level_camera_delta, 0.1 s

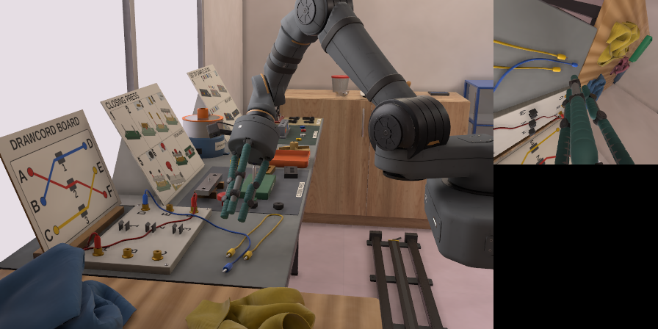R -27 366 1049, -25 72 -64, 78 -25 -58, 25. Base. Camera 457, 0 25 97, 100 0 0

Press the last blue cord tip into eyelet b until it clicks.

R513527485485508497500
